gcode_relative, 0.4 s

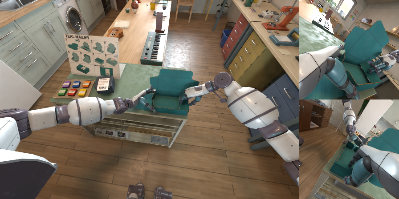R 598 -169 850, 0 12 -99, 0 99 12, 23, tips 21 28 153, 22 89 155, 8 54 93. L 591 27 837, -7 -95 -32, -100 8 0, 119, tips 21 17 150, 38 -178 119, 6 -150 152. Base. Head 8 55. Camera 139 10 1504, 57 8 -82, 14 -99 0

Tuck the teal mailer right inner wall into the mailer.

T1 G91 G1 X-0.6 Y1.3 Z-4.3 A-7.6 B-0.2 C0.0 S21.8
T1 M100 (index) -0.3 -1.2 0.1
T2 G91 G1 X0.0 Y0.0 Z0.0 A0.0 B0.0 C0.0 S118.5
